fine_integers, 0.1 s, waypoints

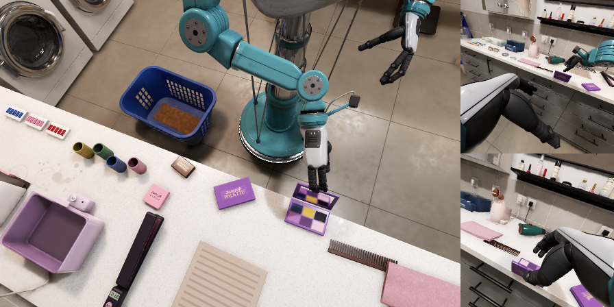R 523 -189 124, 48 14 -87, 70 -66 28, 43, tips 15 18 124, 21 76 125, 4 76 125. L 290 86 147, -5 -77 -64, -100 3 4, 96, tips 15 12 123, 21 -106 124, 4 -106 125. Camera 631 -416 761, -38 6 -92, 37 93 -10
52328,-18891,12384,26737,12616,7811,4329,1525,1778,12410,2107,7610,12518,415,7604,12497,29024,8619,14664,16708,-16931,7389,9600,1515,1193,12311,2123,-10561,12426,406,-10614,12531

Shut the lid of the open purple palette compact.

52368,-18920,12412,26798,12417,7828,4339,1537,1743,12415,2105,7617,12447,416,7665,12520,29026,8613,11572,16715,-16936,7386,9600,1514,1193,12311,2123,-10561,12426,406,-10614,12531
